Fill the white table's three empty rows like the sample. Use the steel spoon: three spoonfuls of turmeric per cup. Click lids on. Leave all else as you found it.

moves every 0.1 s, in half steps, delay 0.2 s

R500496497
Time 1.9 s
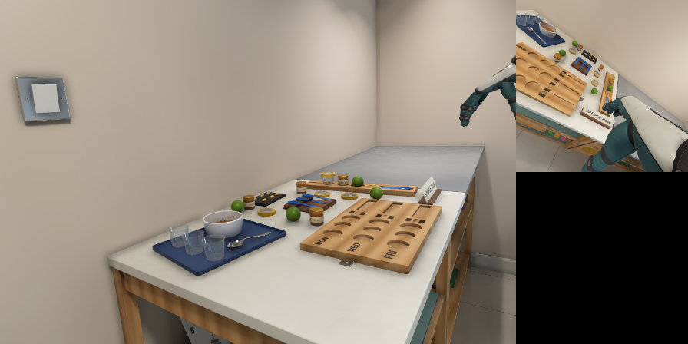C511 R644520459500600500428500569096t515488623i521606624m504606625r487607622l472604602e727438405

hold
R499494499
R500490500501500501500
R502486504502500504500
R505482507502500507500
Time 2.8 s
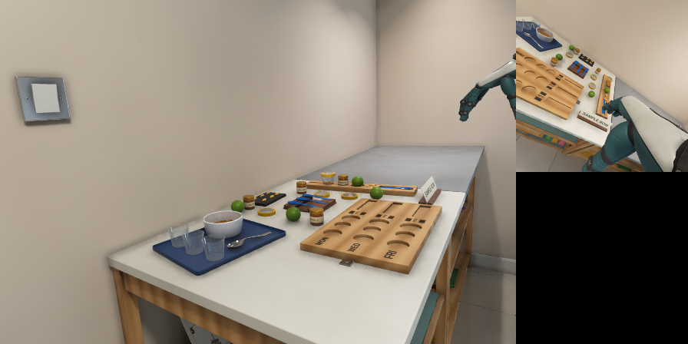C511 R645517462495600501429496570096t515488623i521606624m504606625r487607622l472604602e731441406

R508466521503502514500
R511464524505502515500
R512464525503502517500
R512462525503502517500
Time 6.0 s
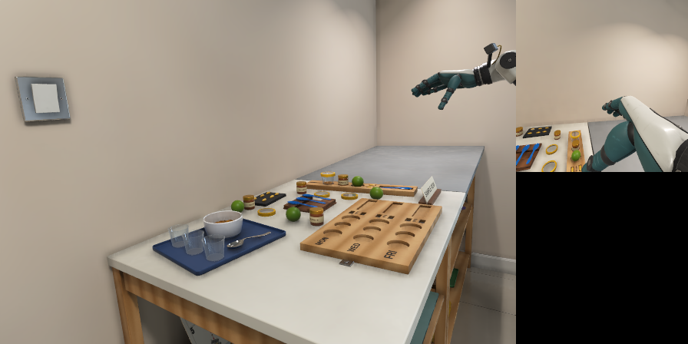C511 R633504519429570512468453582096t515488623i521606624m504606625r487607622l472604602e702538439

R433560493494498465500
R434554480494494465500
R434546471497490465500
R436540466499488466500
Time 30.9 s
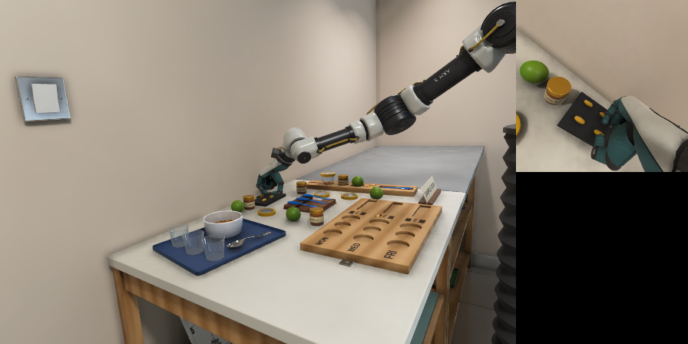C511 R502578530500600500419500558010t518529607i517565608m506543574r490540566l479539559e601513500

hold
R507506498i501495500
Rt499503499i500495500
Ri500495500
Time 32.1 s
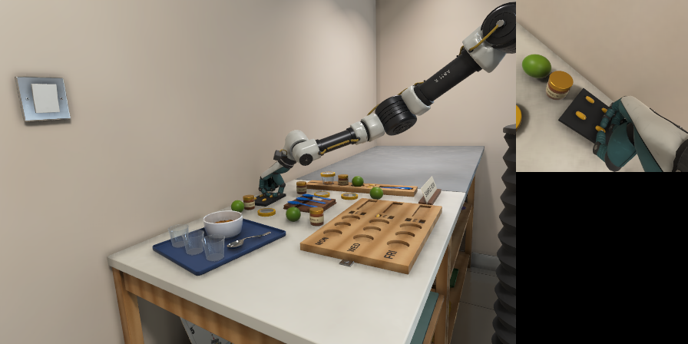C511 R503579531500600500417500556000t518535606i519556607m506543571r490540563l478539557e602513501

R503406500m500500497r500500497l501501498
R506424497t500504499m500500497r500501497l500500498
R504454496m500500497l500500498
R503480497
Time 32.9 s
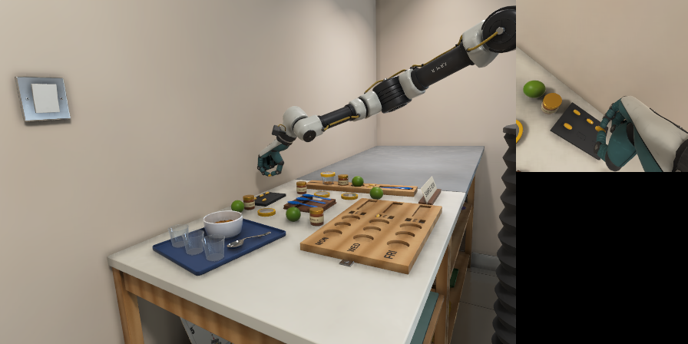C511 R503561531500600500417500556000t517535606i519555608m507544564r490541558l478541552e604497515

B493499504
B485497508
B476495512
B467494516
B460492520
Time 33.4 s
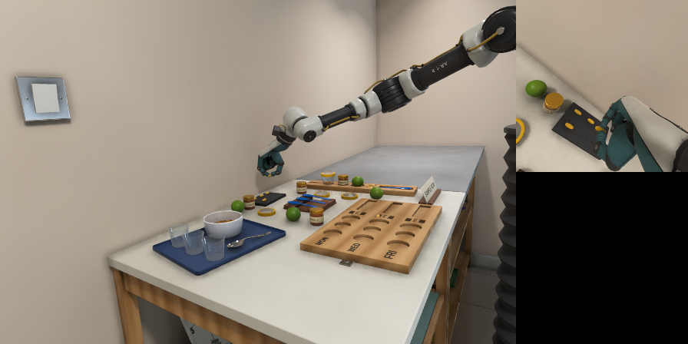C511 R503561530500600500417500555000t517535606i519555608m507544564r490542558l478541552e605497516

B453491524
B448490527
B445489529
B442488530
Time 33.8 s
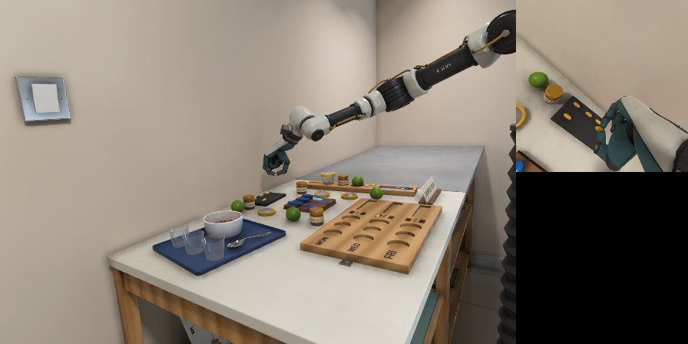C511 R510561532500600500413500549000t517535606i519555608m507544564r490542558l478541552e614497526

B439487531
Rt501503499i501496497r500501499 B438487532
B437487532
B438487532
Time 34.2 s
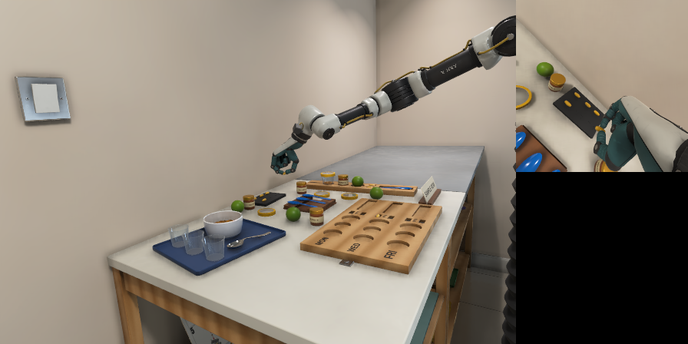C511 R517561534500600500410500543000t517535606i519555608m507544564r490542558l478541552e620497534

B440488530
B445489528
B450490526
B455491524
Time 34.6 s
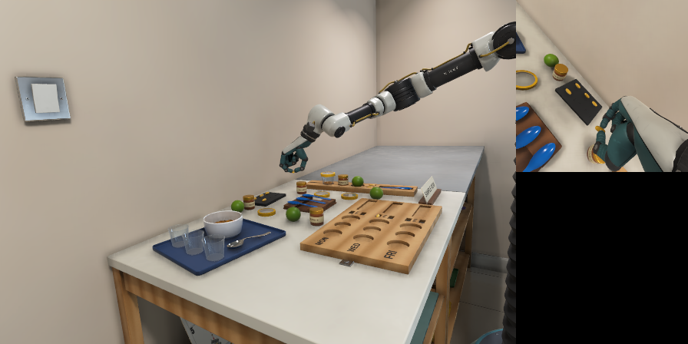C511 R525560539500600500406500534000t518535606i519555608m507544564r490542557l478541552e627497548

B462492520
B469494516
B477495512
B485497508
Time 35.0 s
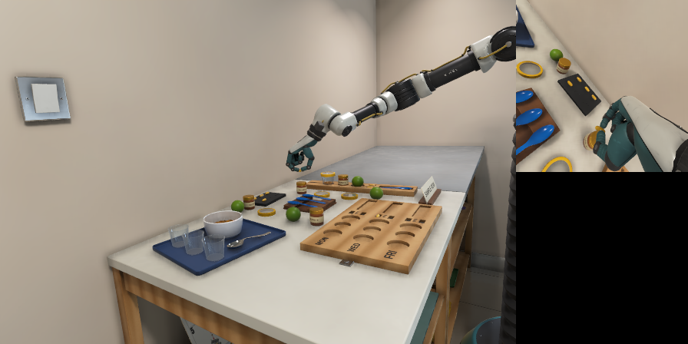C511 R531561542500600500404500528000t518535606i519555608m507544564r490542557l478541552e632497557

B493499503
hold
hold
hold
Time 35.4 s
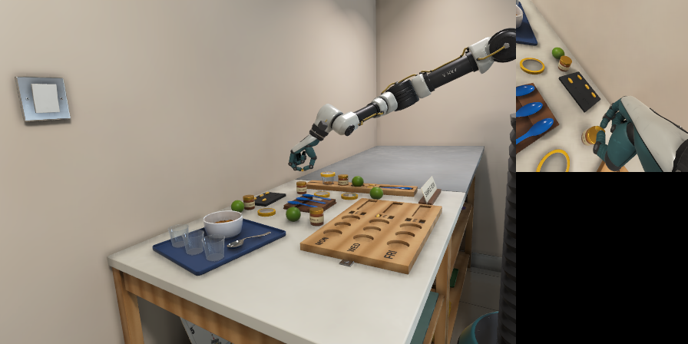C511 R533561543500600499403500525000t518535606i519555608m507544564r490542557l478541552e634497561

hold
hold
R519496477500502500500
R535496448500506500500
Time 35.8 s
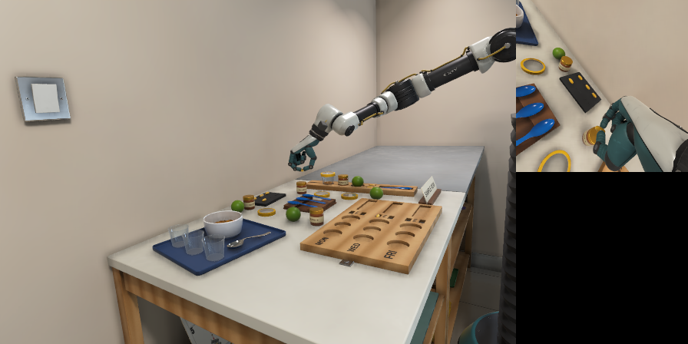C511 R532561543500600500403500525000t518535606i519555608m507544564r490542557l478541552e634497562

R548494422500510500500
R555494409500512500500
R557496400500512500500
R557498400500510500500
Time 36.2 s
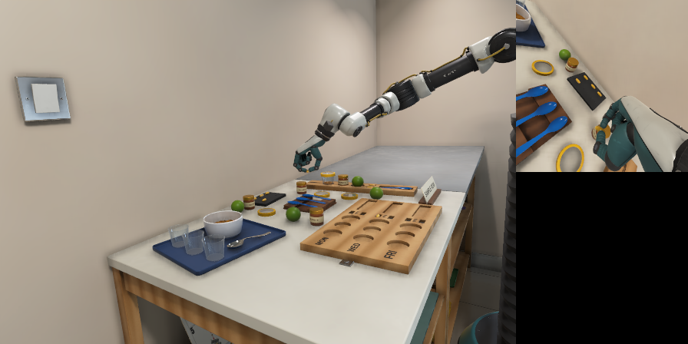C511 R539561532500600500405500530000t518535606i519555608m507544564r490542557l478541552e635500562

R557498403500510500500
R559496402500512500500
R559496402500512500500
R557498400501512499500
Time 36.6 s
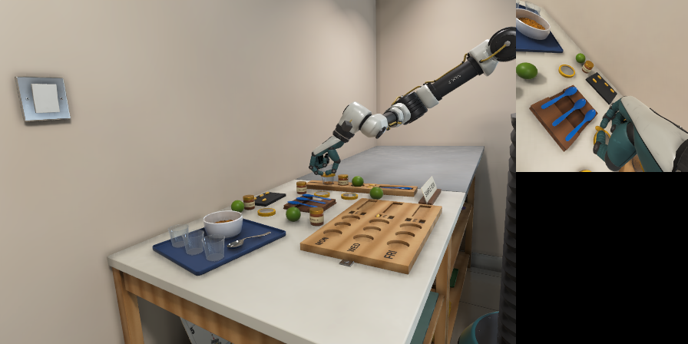C511 R549560514500600500407500536000t518535606i519555608m507544564r490542557l478541552e638512554

R557498400501512499500
R556498402500510500500
R556498405500510500500
R557500403500512500500
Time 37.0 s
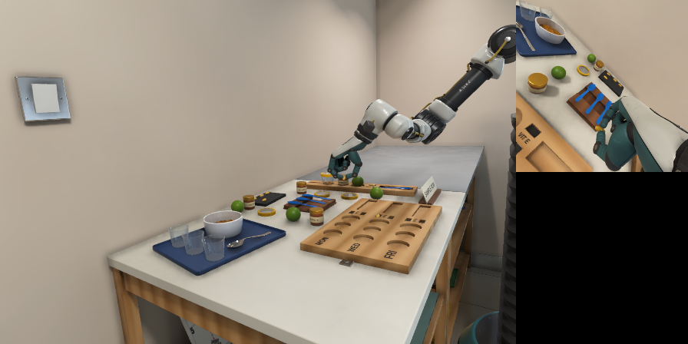C511 R560560494500600500410500544000t518535606i519555608m507544564r490542557l478541552e644528533

R559500402500512500500
R557502403500512500500
R557510403500512500500
R556518407500512500500
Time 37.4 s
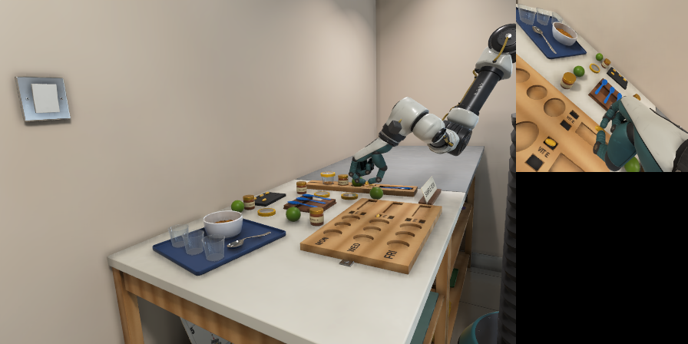C511 R571561474500600500414500551000t518535606i519555608m507544564r490542557l478541552e653536510

R552536415500510500500
R545552425500508500500
R531560449500506500500
R517554475
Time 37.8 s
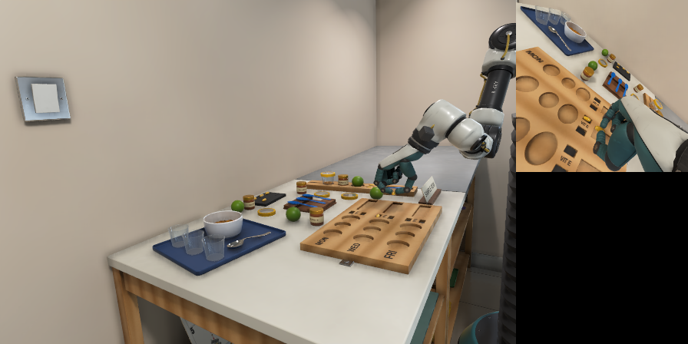C511 R582565454500600500419500558000t518535606i519555608m507544564r490542557l478541552e662536491

R507534493
hold
hold
hold
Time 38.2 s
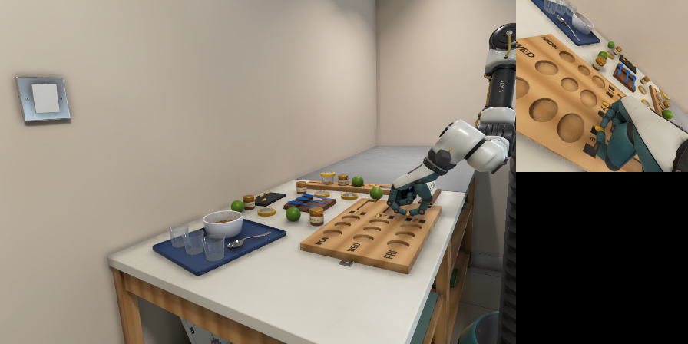C511 R586576447500600501420500560000t518535606i519555608m507544564r490542557l478541552e666536485

hold
hold
R500496503
hold
hold
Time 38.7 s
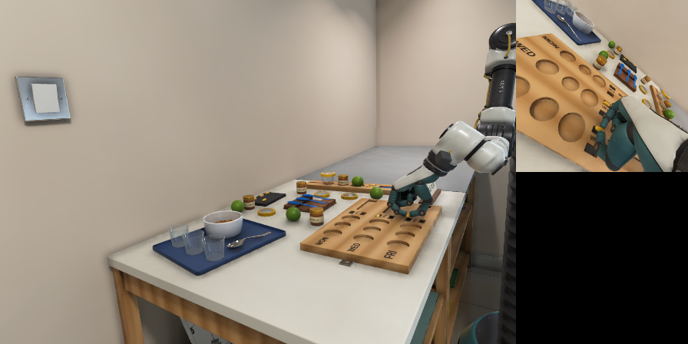C511 R586576447500600500420500560000t518535606i519555608m507544564r490542557l478541552e667536485

hold
R504506501500506500500
R507512504500512500500
R506510503
hold
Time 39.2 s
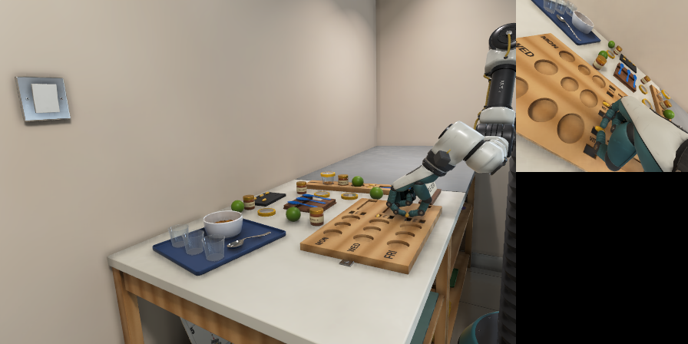C511 R586577448500600500421500561000t518535606i519555608m507544564r490542557l478541552e666536485

hold
Rt499503499i501495497
hold
hold
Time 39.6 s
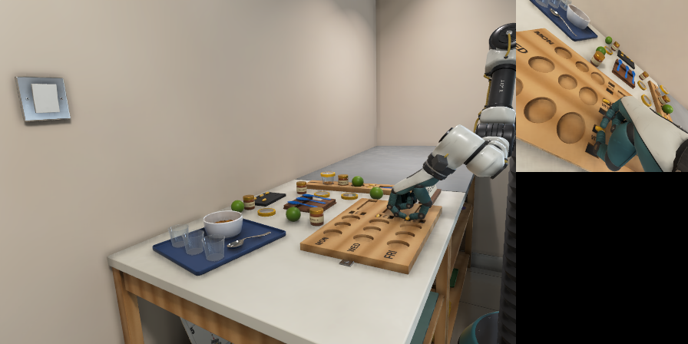C511 R586578448500600500424500565000t518535606i519555608m507544564r490542557l478541552e666536485

hold
R503498500
hold
hold
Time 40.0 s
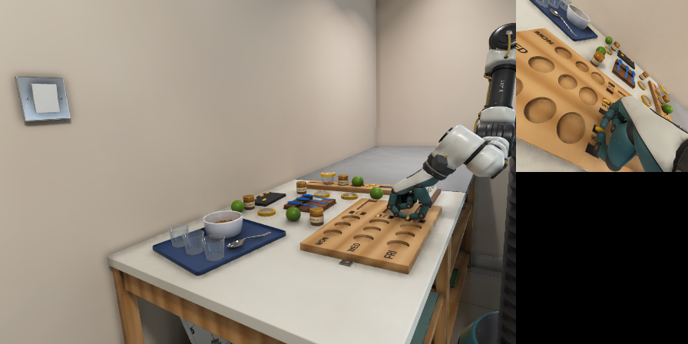C511 R586578448500600500424500565000t517535607i519555608m507544564r490542557l478541552e666536485

Rt500502499i500498499
Rt500501500i500499500
Rt500498500i500502500
Rt500496500i500505500
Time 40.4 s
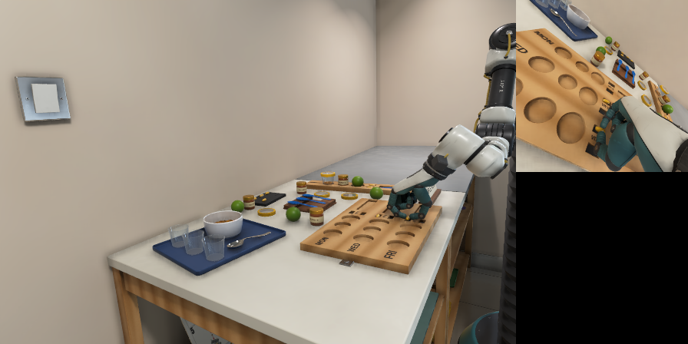C511 R586578448500600500424500565000t517534607i519555607m507544564r490542557l478541552e666536485

Rt500496500
R501498501
Rt500498500
hold
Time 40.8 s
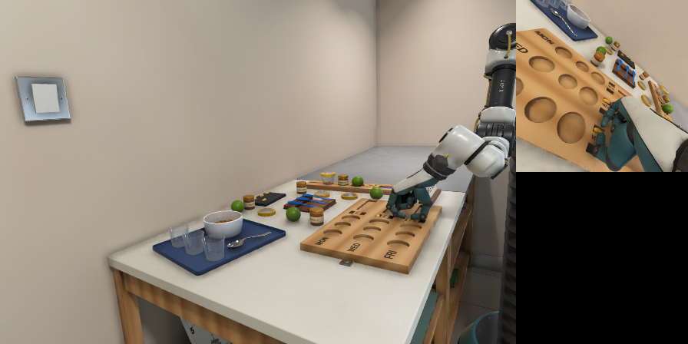C511 R586578448500600500424500564005t517531606i519558607m507544564r490542557l478541552e666536485

R497490509500496500500
R489474520500486500500i499501501
R479466535500474500500i499504500m500499504r500499504l500499502
R471472546500466500500t500501500m500499507l501498505
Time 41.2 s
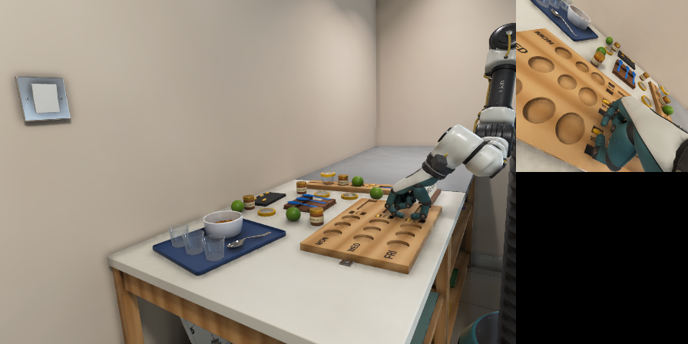C511 R586578449500600500422500563008t517530606i519560607m507544564r490542557l478541552e666536485

R467482554500462500500m500499507
R465488555499460501500m500500506r500500502l500500503
R465490555499460501500r500500502l500500502
R465492552500460500500l500500502
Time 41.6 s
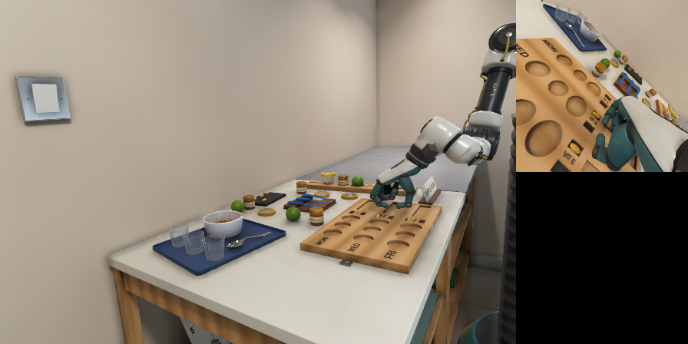C511 R579573458500600500409500543008t517530606i518564607m507543571r490541561l479539557e663539497

R464494554500460500500r500500502
R467496554500460500500r500500502
R467494554500460500500l500500501
R467494554499460501500
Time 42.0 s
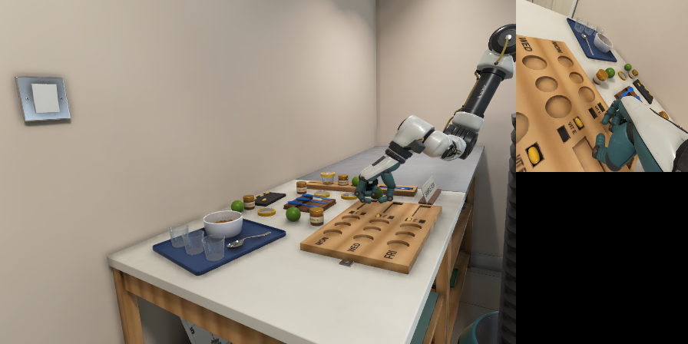C511 R572573469500600500401500515008t517531606i518564607m507543574r490541564l478539559e658539515

R467494554499460501500r500499501
R465496555500460500500
R464496554500462500500r500499501
R464498554500462500500
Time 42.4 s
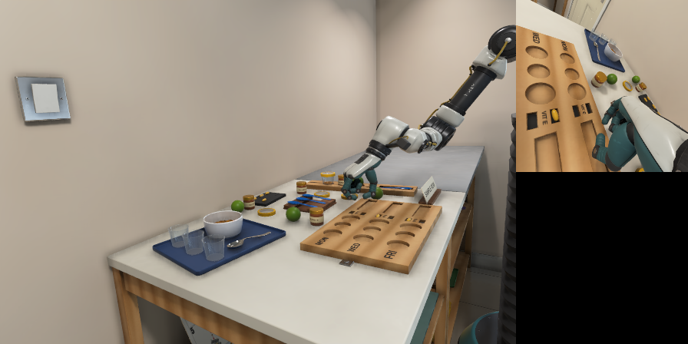C511 R564572481500600500401500487008t517531606i518564607m507543574r490541565l478539560e651533535

R465498552500460500500
R465498552500460500500
R467498554499460501500
R465498555499460501500
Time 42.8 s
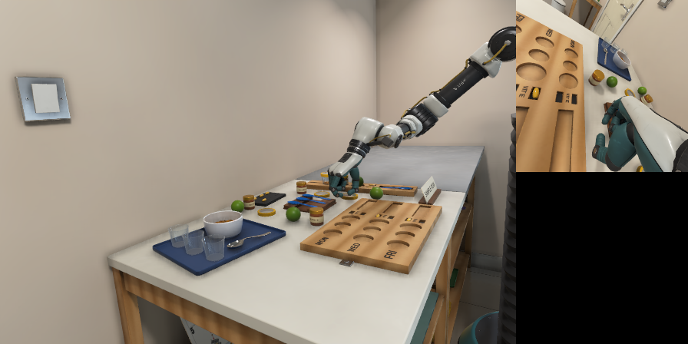C511 R557573492500600501409501460008t517531606i518564607m507543574r490540566l478539560e644521550

R465500555500460500500
R465502552500462500500
R466506548500462500500
R471512546500464500500
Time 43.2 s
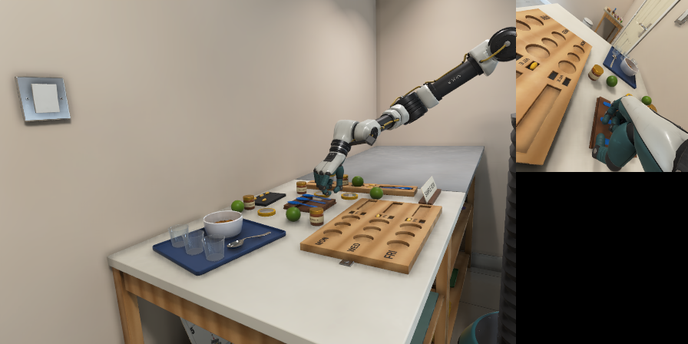C511 R548574504500600500426500433008t517531606i518564607m507543574r490540566l478539560e637509556

R481512532500472500500
R495506512
R501500501500496500500
R506496500
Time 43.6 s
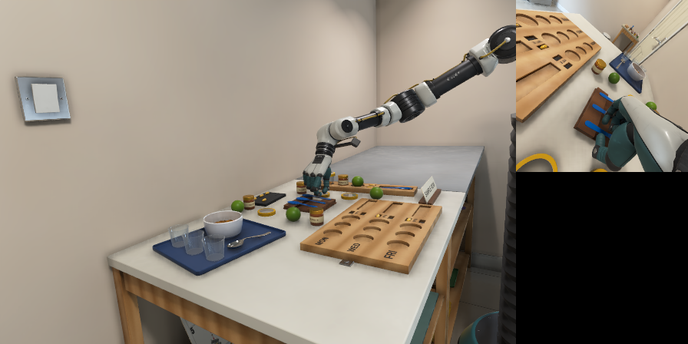C511 R543576511500600500439500421008t517531606i518564607m507543574r490540566l478539560e633507550

hold
hold
hold
hold
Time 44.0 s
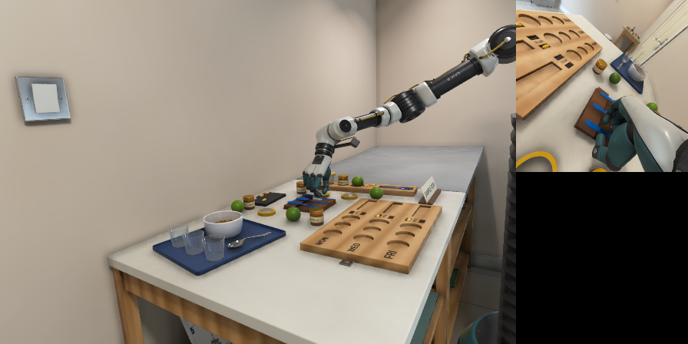C511 R543576511500600500439500421008t517531606i518564607m507543574r490540566l478539560e632508549

hold
R504494498
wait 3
R504510493500502500500
R502520489500504500500t500505500i500496500
R505518488
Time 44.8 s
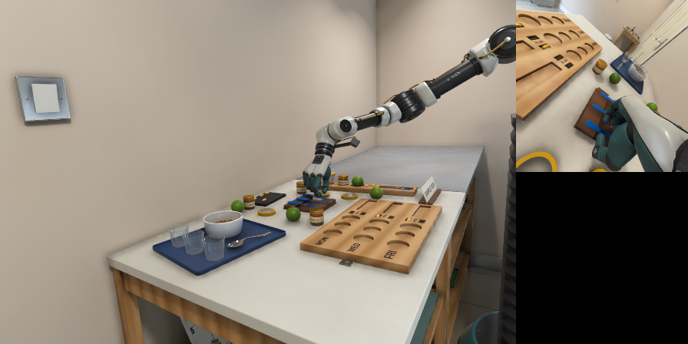C511 R544576511500600500439500421008t517531606i518564607m507543574r490540566l478539560e633508549

Ri501496500
R504498498501500501500i501496500
Ri500496501
Rt500501500i500496501
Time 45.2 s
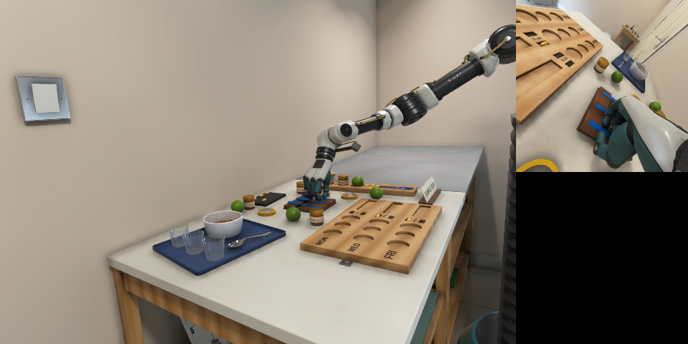C511 R544579509500600500438500422001t517535606i518560607m507543574r490540566l478539560e633510546

Rt500502500i500496500
R504498501t501499500i500499500
Rt501501499i500498499m500500499r500500499l501500499
Rm500500497r500500497l501500498
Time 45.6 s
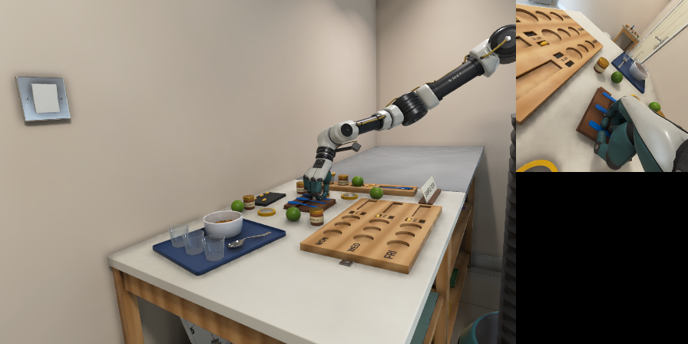C511 R543579509500600500438500422000t517536607i518556608m507543574r490540566l478539560e633510546

R504496501t500502499l500500497
R504488501m500500497r500500497
R507476498500504500500i500498499m500500498l500500498
R519468485500516500500m500501498r500501498
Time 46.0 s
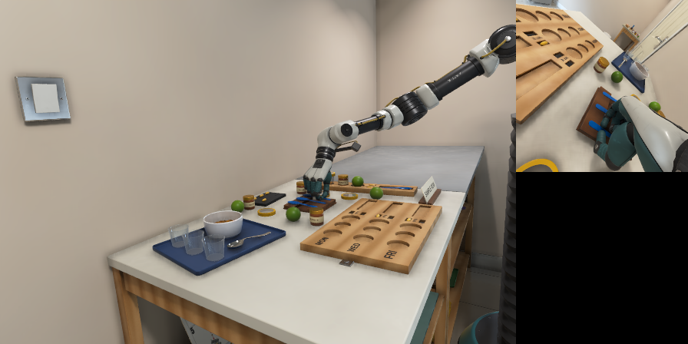C511 R544579510500600500438500422000t518536606i519556608m507543571r490540563l479540557e633510546

R536468468499528501500
R551478454497534500500
R555486450496538499500
R555492450496542499500
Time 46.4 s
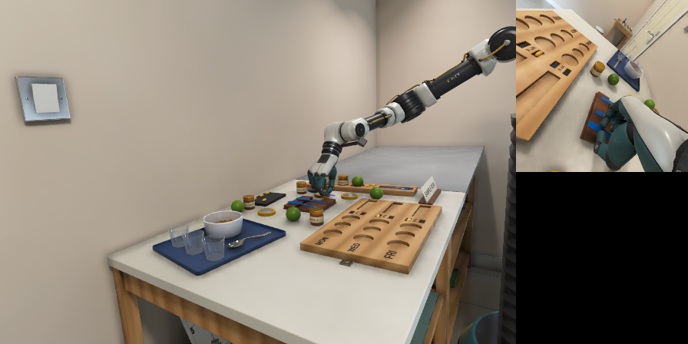C511 R548574506500600500428500430000t517536606i519556607m507544569r491541561l479540556e636508554

R552496450497542500500
R552496450497542500500
R552498450497542500500
R551496451497542500500
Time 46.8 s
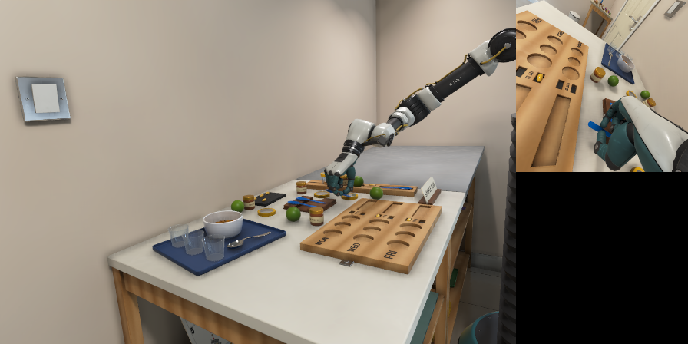C511 R560574494500600498410499456000t517536606i519556607m507544569r491541561l479540556e644515558

R551496451497542500500
R551496451497542500500
R552498450497540500500
R552498450499540499500
